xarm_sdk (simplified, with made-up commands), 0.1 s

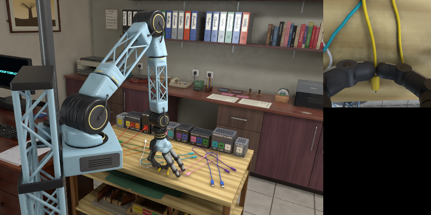R 450 203 813, 6 -6 -100, 68 -73 9, 0, tips 0 -15 157, 30 112 166, 0 8 160, -30 110 169. Base. Camera -9 -986 1565, 33 89 -31, 94 -34 4
arm.set_servo_cartesian([449.7, 202.5, 812.6, 175.1, -0.4, 43.3])
arm.set_gripper_position(0)
arm.move_thumb(0.0, -14.7, 157.1)
arm.move_index(30.3, 112.2, 166.2)
arm.move_middle(0.0, 8.0, 160.1)
arm.move_ring(-30.3, 110.1, 168.9)
base.move(0.0, 0.0, 0.0)

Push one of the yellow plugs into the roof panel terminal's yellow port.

arm.set_servo_cartesian([449.8, 202.7, 831.5, 175.0, -0.3, 43.3])
arm.move_thumb(0.0, -12.5, 156.5)
arm.move_index(30.3, 106.2, 170.2)
arm.move_middle(0.0, 3.3, 157.7)
arm.move_ring(-30.3, 113.1, 166.9)
